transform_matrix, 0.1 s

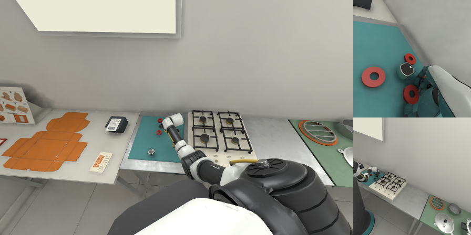R 586 -226 7, 0 0 -100, 100 0 0, 30, tips 15 16 108, 16 78 109, 6 44 74, -10 41 66, -21 39 59. Base. Head -26 49. Camera 62 -37 760, 59 -29 -75, -44 -90 0
matrix: 0.001 1.000 0.002 0.586 1.000 -0.001 -0.004 -0.226 -0.004 0.002 -1.000 0.007; gripper: 0.030; thumb: 0.015 0.016 0.108; index: 0.016 0.078 0.109; middle: 0.006 0.044 0.074; ring: -0.010 0.041 0.066; little: -0.021 0.039 0.059
base: 0.000 0.000 0.000
head: -0.451 0.851

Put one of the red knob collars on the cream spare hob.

matrix: 0.001 1.000 0.003 0.586 1.000 -0.001 -0.004 -0.227 -0.004 0.003 -1.000 0.005; gripper: 0.032; thumb: 0.015 0.014 0.108; index: 0.015 0.079 0.110; little: -0.021 0.039 0.060
